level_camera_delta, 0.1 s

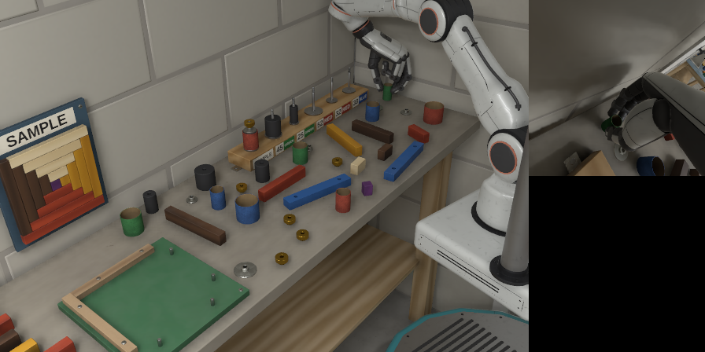R 343 782 1718, 0 100 0, 98 0 -21, 19, tips 22 46 176, 34 87 178, 9 86 178, -14 58 83, -30 58 75. Base. Camera 832, -3 54 84, 100 5 0

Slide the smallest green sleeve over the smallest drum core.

R498487497500499500485t501512497i499493498m499494497r499501498l500501499
